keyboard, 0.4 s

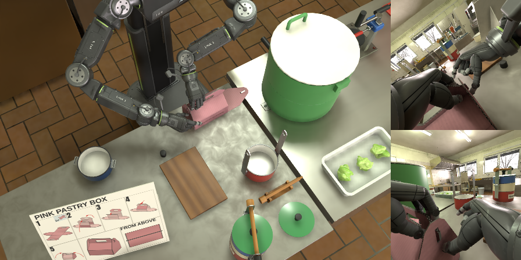R -28 1529 805, 67 60 45, 69 -25 -68, 44, tips 9 2 104, 12 80 105, 5 37 62, -8 34 55, -18 33 50. L -30 1518 855, -3 97 -26, -44 22 87, 0, tips 13 -36 103, 20 -47 105, 3 -46 104, -10 -46 101, -23 -44 92. Base. Camera 1628, -1 90 44, 100 1 0

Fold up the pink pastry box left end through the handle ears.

R> d4 w3 x1 thumb 1 -1 -2 L> index 0 2 -2
